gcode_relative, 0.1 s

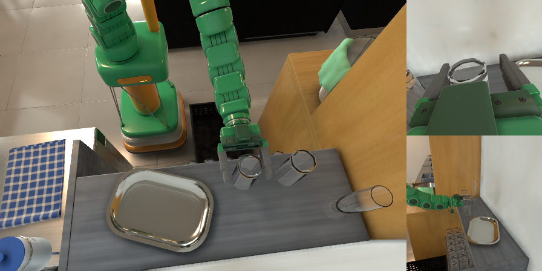R 741 394 118, 100 0 -1, 0 -100 0, 90. Camera 870 278 670, -40 4 -91, 12 99 -1

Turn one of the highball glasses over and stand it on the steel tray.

G91 G1 X-0.5 Y1.4 Z-8.7
